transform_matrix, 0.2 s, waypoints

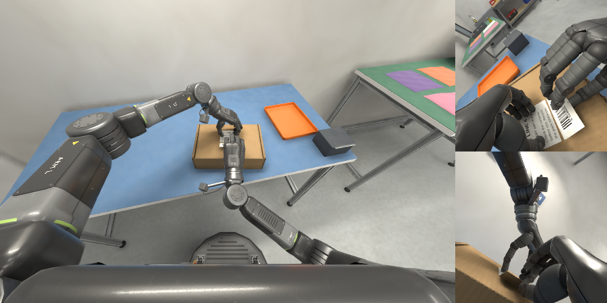R 471 -5 916, 87 1 -49, 49 1 87, 21, tips 16 26 125, 21 62 125, 4 63 125, -12 63 122, -27 66 109. L 543 -5 898, 0 0 -100, -7 100 0, 42, tips 15 -18 124, 21 -75 125, 4 -75 124, -12 -76 121, -27 -78 110. Base. Head 0 52. Camera 79 1 1391, 60 0 -80, 0 -100 0
right matrix: -0.011 0.488 0.872 0.471 1.000 0.008 0.008 -0.005 -0.003 0.873 -0.489 0.916; gripper: 0.021; thumb: 0.016 0.026 0.125; index: 0.021 0.062 0.125; middle: 0.004 0.063 0.125; ring: -0.012 0.063 0.122; little: -0.027 0.066 0.109
left matrix: -0.998 -0.068 0.002 0.543 -0.068 0.998 0.000 -0.005 -0.002 0.000 -1.000 0.898; gripper: 0.042; thumb: 0.015 -0.018 0.124; index: 0.021 -0.075 0.125; middle: 0.004 -0.075 0.124; ring: -0.012 -0.076 0.121; little: -0.027 -0.078 0.110
base: 0.000 0.000 0.000
head: -0.001 0.901

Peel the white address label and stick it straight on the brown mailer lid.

right matrix: -0.011 0.488 0.873 0.465 1.000 0.008 0.008 -0.005 -0.003 0.873 -0.488 0.916; gripper: 0.018; thumb: 0.014 0.030 0.124; middle: 0.004 0.062 0.125
left matrix: -0.998 -0.067 -0.002 0.542 -0.067 0.998 0.002 -0.004 0.002 0.002 -1.000 0.887; gripper: 0.025; thumb: 0.015 -0.026 0.123; index: 0.021 -0.074 0.124; middle: 0.004 -0.074 0.125
